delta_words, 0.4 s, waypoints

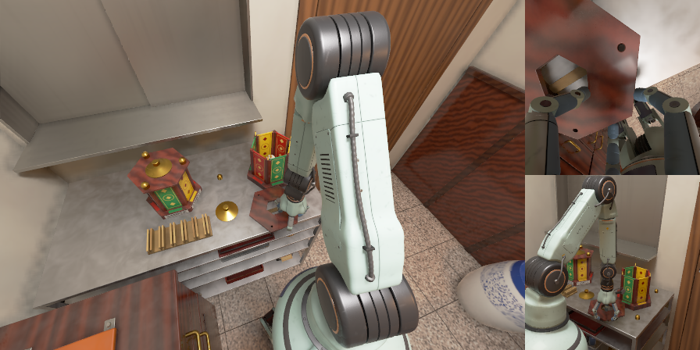R 106 721 368, 0 100 0, 76 1 -64, 67, tips 0 -43 147, 34 21 146, -35 21 146. Base. Head -34 51. Camera 756, 0 78 62, 100 0 0

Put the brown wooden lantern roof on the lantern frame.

R up 80 near 1 ccw 1 close 15t500521494i480483492m520484493 B500500500 E501500
